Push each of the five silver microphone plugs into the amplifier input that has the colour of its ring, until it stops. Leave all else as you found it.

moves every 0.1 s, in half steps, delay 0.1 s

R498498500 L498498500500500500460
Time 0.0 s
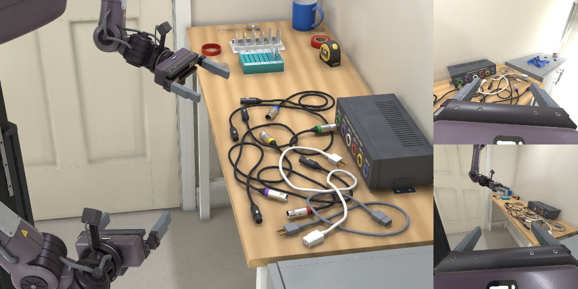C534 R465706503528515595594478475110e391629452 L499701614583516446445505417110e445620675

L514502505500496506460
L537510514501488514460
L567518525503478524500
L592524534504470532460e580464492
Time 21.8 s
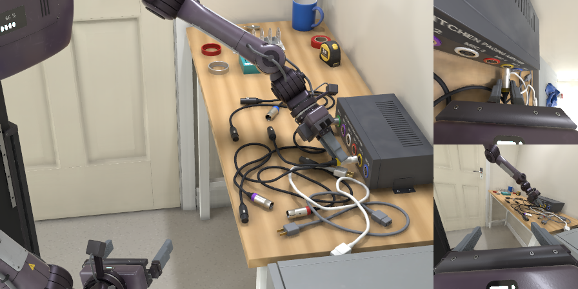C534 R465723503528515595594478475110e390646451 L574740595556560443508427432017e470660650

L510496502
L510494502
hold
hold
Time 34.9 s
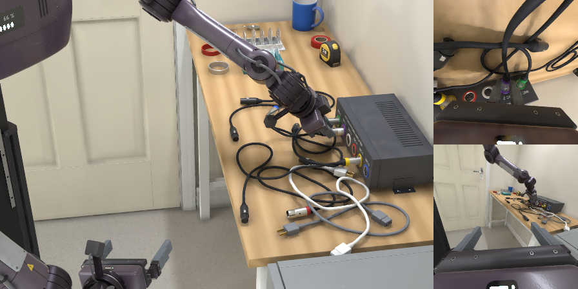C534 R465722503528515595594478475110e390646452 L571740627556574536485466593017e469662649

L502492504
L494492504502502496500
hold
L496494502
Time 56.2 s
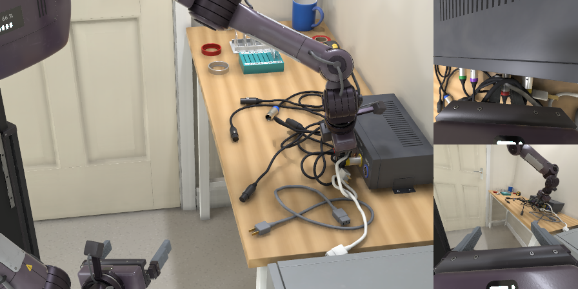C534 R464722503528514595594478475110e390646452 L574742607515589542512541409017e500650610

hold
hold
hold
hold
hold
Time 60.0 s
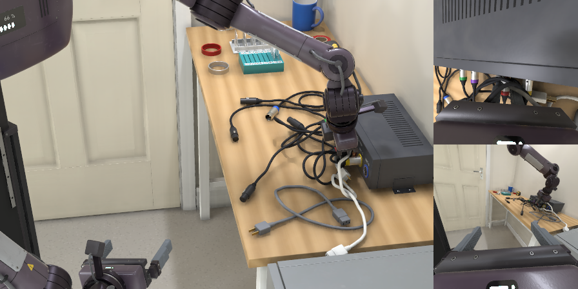C534 R465722503528515595594478475110e390646451 L575742607516589542513541410017e500649611

L516498499
L526498501
L530496501
L530498501
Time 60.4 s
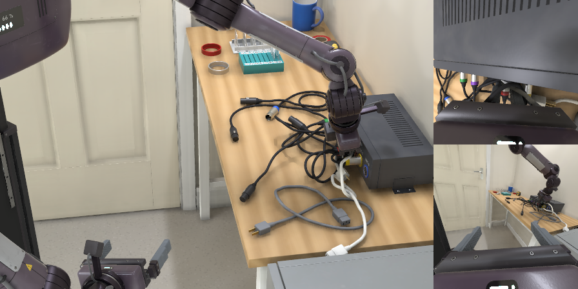C534 R464722503528514595594478475110e390646451 L577742607515589543513541410017e501648607

L530498501
R506500504 L526498501
L518498499
R506500504 L508498498e495510526
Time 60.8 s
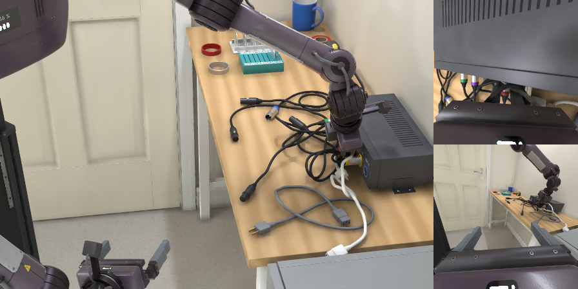C534 R464722503528514595594478475110e390646452 L577742607515589543513542410017e501647602

L506498498e495510520
hold
hold
hold
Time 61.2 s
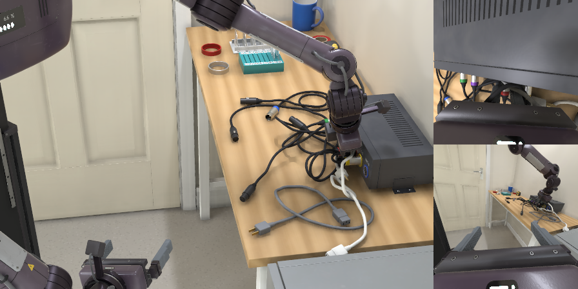C534 R465722503528515595594478475110e391646452 L577742607516589543513541410017e501649607

R500500502 L504498498500498496510
L502498498500498496507
L500498498500498498500
hold
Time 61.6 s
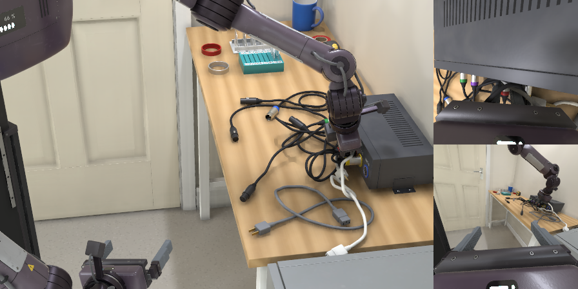C534 R465723503528515595594478475110e390646451 L577742607516589543514541410017e500649608

hold
hold
hold
L500500496500500500490
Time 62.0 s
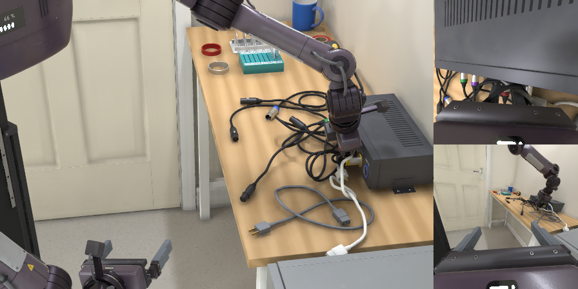C534 R465723503528515595594478475110e390646451 L577742607517589543514541410021e500649609

L500500496500500500490
L500498498500498500491
R500498502 L500498498500498500491
L500498498500498500491
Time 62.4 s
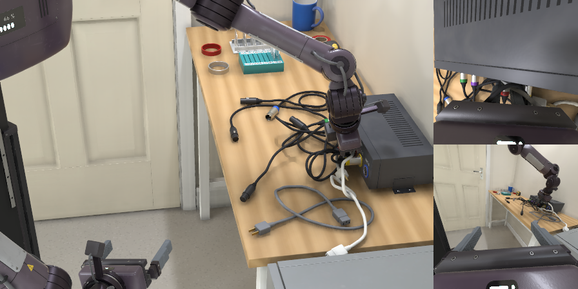C534 R465722503528515595594478475110e390646451 L577742607516589543514541410017e500649608

hold
hold
L508500498498498500500
L516500499
L524500501
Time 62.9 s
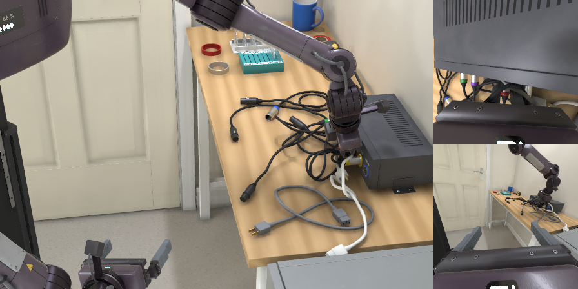C534 R464722503528515595594478475110e390646451 L577742607516589543513541410017e500649607

L528500501498500498500
L528500501
hold
L518500501498498496500e495506514
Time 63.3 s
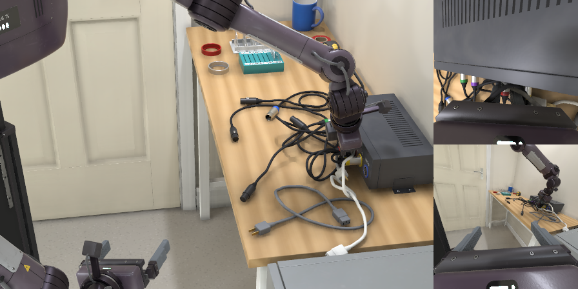C534 R464722503528514595594478475110e391646452 L577742607515589543513542410017e501647602

L508500498
L506500498
L506500498
L506500498
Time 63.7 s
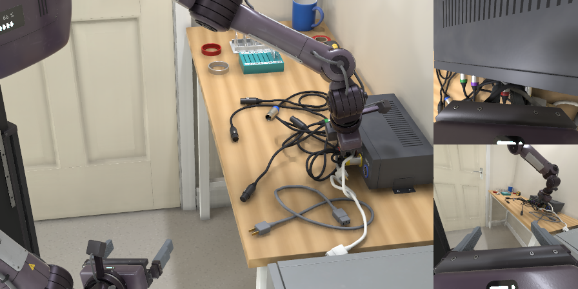C534 R465722503528515595594478475110e391646452 L577742607515589543513541410017e500649607

hold
hold
L502500498498498498510
L500498498498498498507
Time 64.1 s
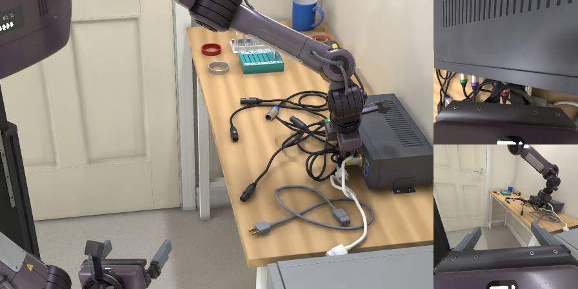C534 R464722503528514595594478475110e390646452 L577742607516589543514541410017e500649608

hold
hold
L500500496
L500500496500500500500
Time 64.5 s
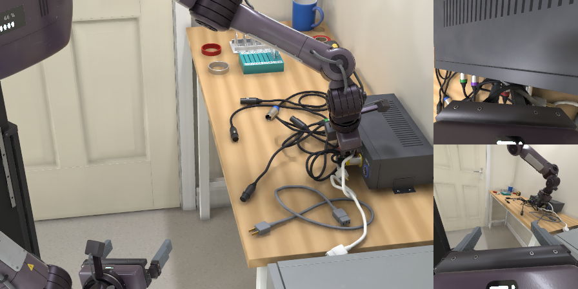C534 R465722503528515595594478475110e390645452 L577742607516589543514541410020e499650609

hold
L500500496500500500490
L500500496500498500490
L500500498500498500491
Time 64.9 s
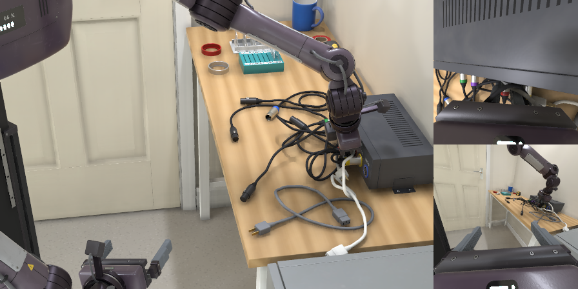C534 R465722503528515595594478475110e390645452 L577742607516589543513541410018e499650609

L500500498498498500491
L500500498498498500491
hold
hold
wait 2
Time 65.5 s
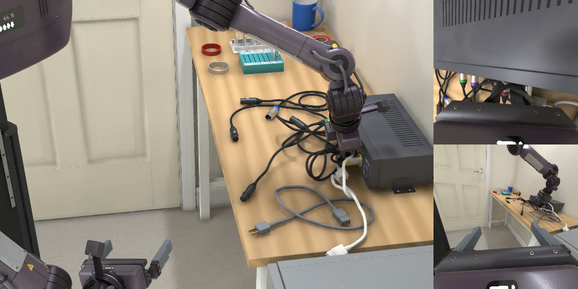C534 R465722503528515595594478475110e390645452 L577742607516589542513541410017e499650609

L510500498
L518500499
L528500501
L532500502500500498500
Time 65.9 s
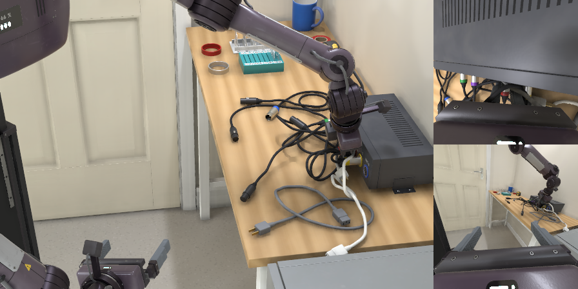C534 R464722503528514595594478475110e390646452 L577742607515589543513541410017e500649606

hold
hold
L518500499e497508518
L506500498e492518538
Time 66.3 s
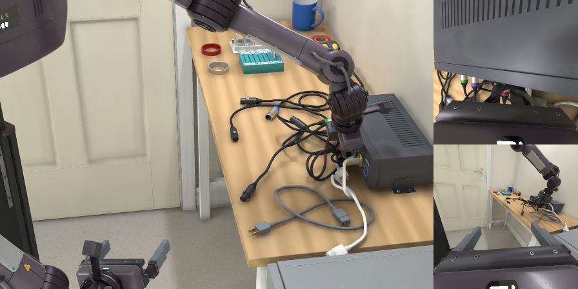C534 R464722503528514595594478475110e391646452 L578742607514589543513542410017e501647601

L502500498
hold
hold
hold
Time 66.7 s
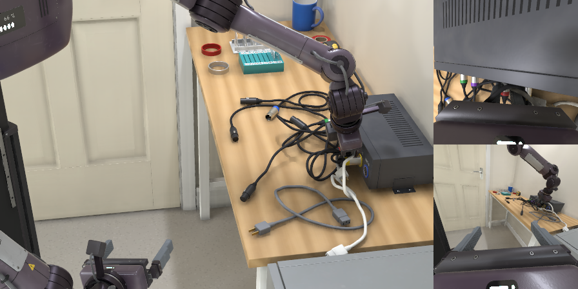C534 R465722503528515595594478475110e391646452 L578742607516589543513542410017e500650608

L500500498498498500510
L500500498500500498508
L498498498500504492500
L498498496501506486500
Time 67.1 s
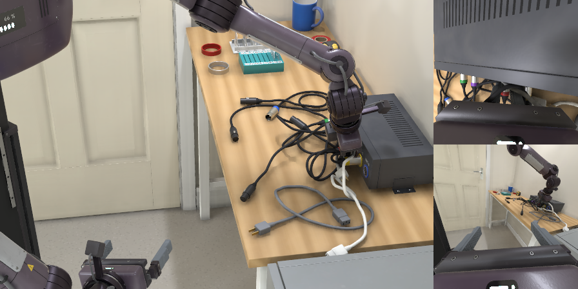C534 R465722503528515595594478475110e390646451 L578742607517588544513542410018e499650609

L494498496503510478500
L490498496503512474500
L488498495503510476500
L490498494503506484500
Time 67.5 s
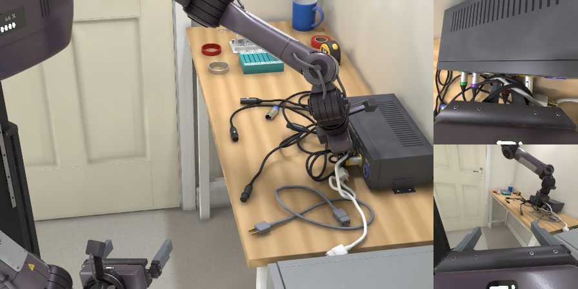C534 R465722503528515595594478475110e390645451 L577742607535583543513541410022e495653623

L492500494502504492500
hold
hold
L494502496500500500490
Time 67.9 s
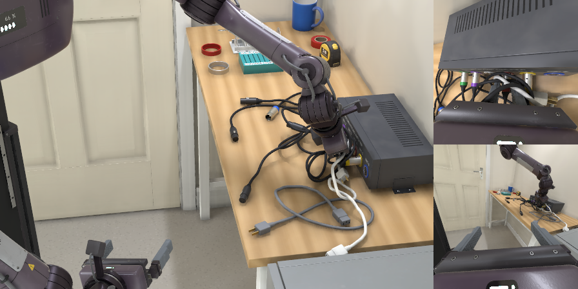C534 R465722503528515595594478475110e390646451 L576741607540581543513542410023e493653627

L494502496500500498490
L496500496500500498490
hold
L496500496500498500491
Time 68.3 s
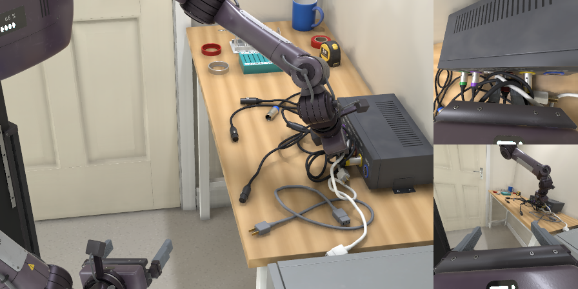C534 R465722503528515595594478475110e390646451 L576741607541581543513541410018e493653628

L496500496500498500491
L496500496500500500491
hold
hold
L502500498
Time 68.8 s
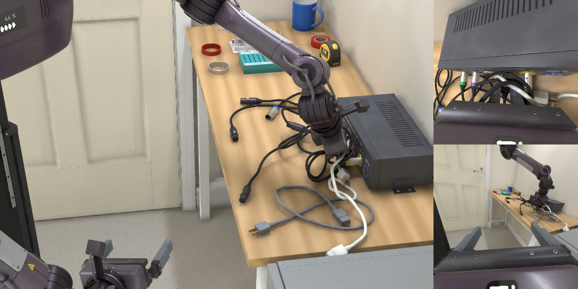C534 R465722503528515595594478475110e390645451 L576741607540581543513541410017e493653627

L510500498
L516500501
L520500501
L520500501
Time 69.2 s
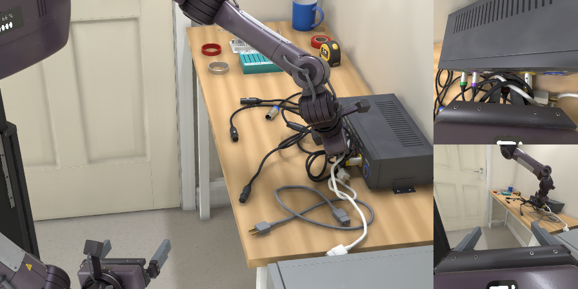C534 R464722503528515595594478475110e390646451 L576741607539581543512542410017e494653626

L518500501
L510500498
L500500498
L498500496
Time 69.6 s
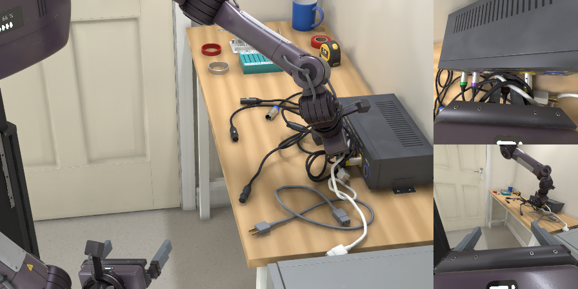C534 R465722503528515595594478475110e390646452 L576741607539581543513542410017e494653626

R496498502 L498500498
hold
hold
L506500498500500498500
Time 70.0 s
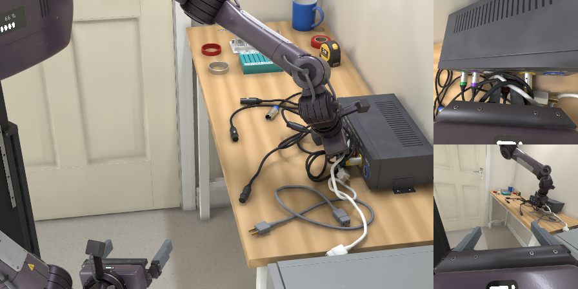C534 R465722503528515595594478475110e390646451 L576741607540581543513542410017e494653627

L514500499
R500500500 L522500499
L526500501500500496500
hold
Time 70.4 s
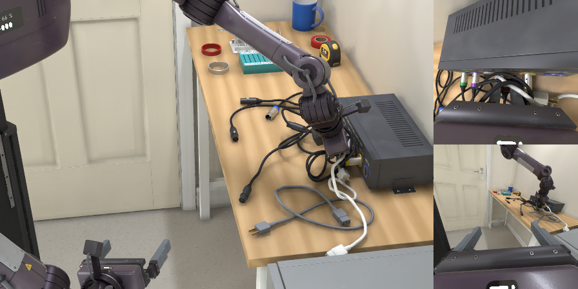C534 R464722503528515595594478475110e390646451 L577741607539581543512542410017e494653625

L520500501
R504500504 L510500498
L502500498
L500500498498500496500
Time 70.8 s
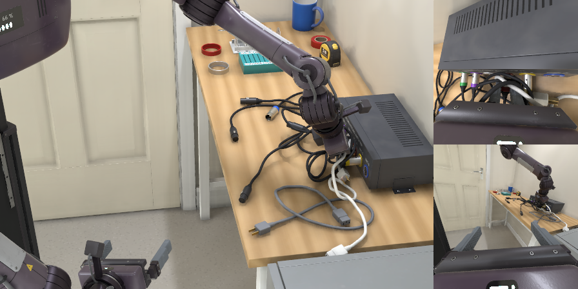C534 R465722503528515595594478475110e390646452 L577742607540581544513542410017e494653625

hold
hold
R498498500
hold
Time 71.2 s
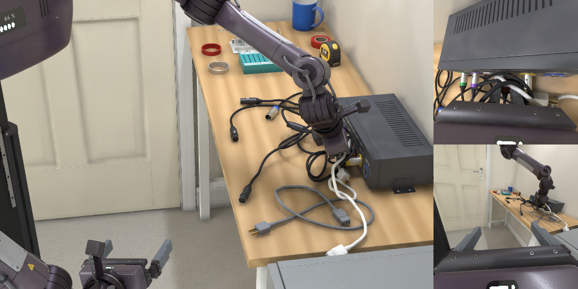C534 R465722503528515595594478475110e390646451 L577742607540581543513542410017e494653626

L500500496
hold
L498500496
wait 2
L498500498500500498510
L498498496500500498507
L488484489
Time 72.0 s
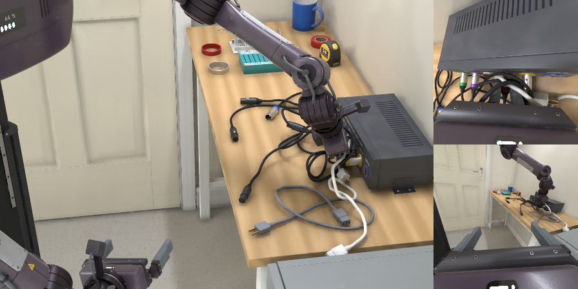C534 R465722503528515595594478475110e390646451 L577742607541581543513542410017e494653627

L479468481
L467446478500500498500
L463438488
L462434496
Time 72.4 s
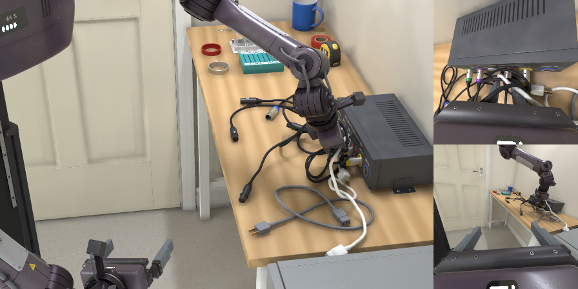C534 R465722503528515595594478475110e390645451 L572734605541580543513542410024e492653630

L466430504
L474436507
L482446505
L488466501
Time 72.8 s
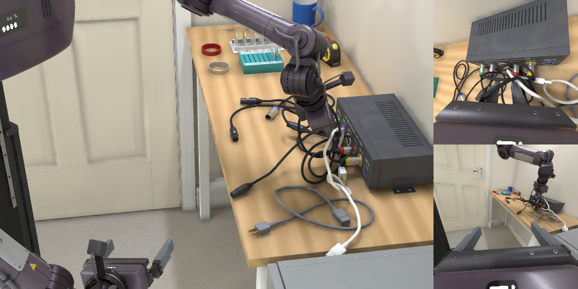C534 R465722503528515595594478475110e390645451 L566723606540581543513542410024e490652636

R494498500
hold
hold
hold
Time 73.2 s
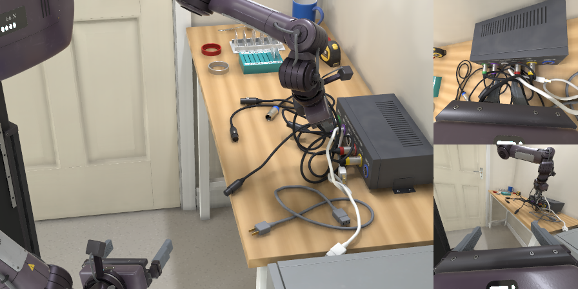C534 R465722503528515595594478475110e390645451 L565721606540581543513542410024e490652636

hold
hold
hold
hold
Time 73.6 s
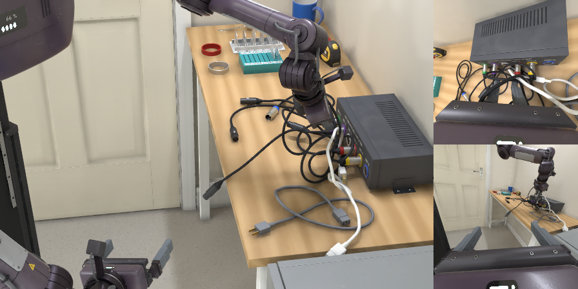C534 R465722503528515595594478475110e390645451 L565721606540581543513542410024e490652636

hold
hold
hold
hold
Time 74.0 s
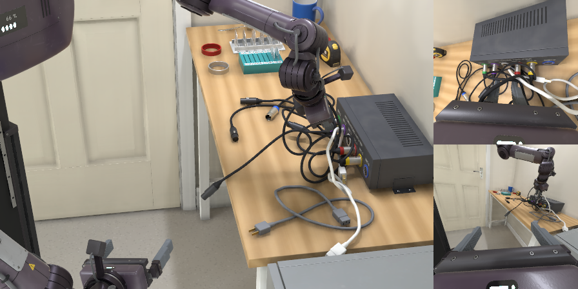C534 R465722503528515595594478475110e390645451 L565721606540581543513542410024e490652636

hold
hold
hold
L494484498494500504500
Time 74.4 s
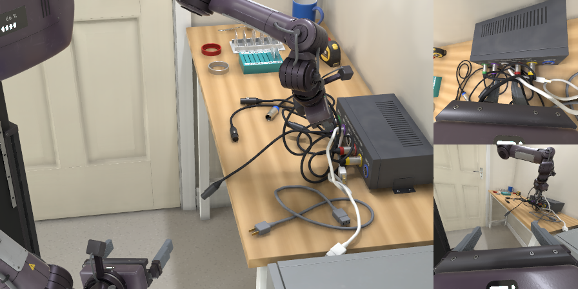C534 R465722503528515595594478475110e390645451 L565721606540581543513542410024e490652636

L492476492488500507500
L495470486486502509500e526458503
L490472494485500511500e539424514
L486472505485498513500e531430516
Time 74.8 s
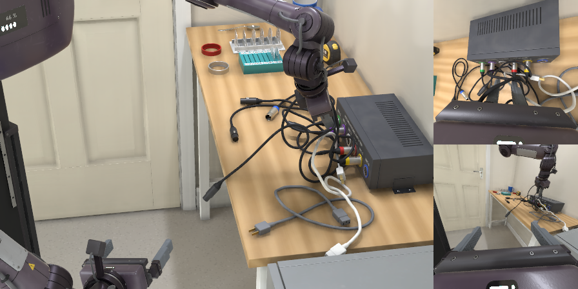C534 R465722503528515595594478475110e390645451 L565717604535587536509535407024e492648637

L484468501483498515500e521440515
L484458495479498519500e519438513
L482444495477500521500e517428515
L478432495477500521500e513422515
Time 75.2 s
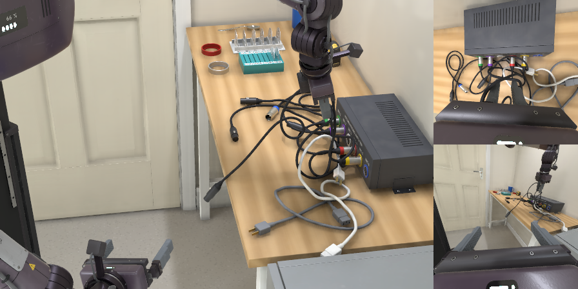C534 R465722503528515595594478475110e390645451 L562711604522595523507522403024e497633641

L478432495481500519500e507428512
L480446497485500515500e508446502
R498500500 L486468497492500510500e504466500
hold
